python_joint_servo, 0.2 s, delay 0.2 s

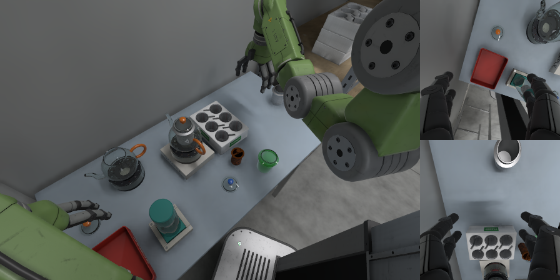R joints 56 -16 83 43 124 143 -85, 321 -545 175, 0 1 -100, -89 46 0, 111, tips 18 -64 147, 18 63 147, -18 63 147, -18 -64 147. L joints -5 -14 92 37 67 -156 154, 504 160 236, 0 0 -100, -13 -99 0, 126, tips 18 74 147, 18 -74 147, -18 -74 147, -18 74 147. Torso joints 782. Base. Camera 234 121 675, 21 -54 -81, -93 -38 1
right.servo_j([0.973, -0.275, 1.450, 0.752, 2.165, 2.503, -1.480])
right.gripper.move(0.111)
right.move_thumb(0.018, -0.064, 0.147)
right.move_index(0.018, 0.063, 0.147)
right.move_middle(-0.018, 0.063, 0.147)
right.move_ring(-0.018, -0.064, 0.147)
left.servo_j([-0.086, -0.236, 1.610, 0.648, 1.166, -2.717, 2.687])
left.gripper.move(0.126)
left.move_thumb(0.018, 0.074, 0.147)
left.move_index(0.018, -0.074, 0.147)
left.move_middle(-0.018, -0.074, 0.147)
left.move_ring(-0.018, 0.074, 0.147)
torso.move(0.782)
base.move(0.000, 0.000, 0.000)

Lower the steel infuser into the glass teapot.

right.servo_j([1.214, -0.091, 1.260, 0.674, 2.282, 2.332, -1.599])
right.gripper.move(0.112)
right.move_index(0.018, 0.064, 0.147)
left.servo_j([-0.087, -0.235, 1.609, 0.648, 1.165, -2.717, 2.688])
